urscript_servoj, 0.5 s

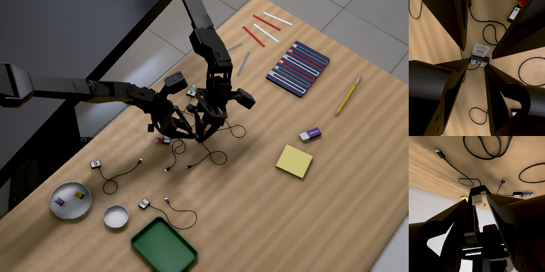R joints 53 44 75 -62 26 47, 516 4 64, 72 31 -62, -63 66 -41, 31. L joints 37 58 41 22 61 72, 541 21 40, 8 -47 -88, -65 64 -41, 24. Camera 875 -709 1279, -22 50 -84, 86 51 7
servoj([0.9258, 0.7665, 1.3101, -1.0804, 0.4559, 0.8227]) # right
rq_move(137) # right
servoj([0.6504, 1.0157, 0.7183, 0.3841, 1.0577, 1.2483]) # left
rq_move(162) # left

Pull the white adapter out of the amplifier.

servoj([0.9266, 0.7725, 1.2978, -1.0707, 0.4583, 0.8104]) # right
rq_move(238) # right
servoj([0.6489, 1.0152, 0.7175, 0.3845, 1.0578, 1.2473]) # left
rq_move(201) # left
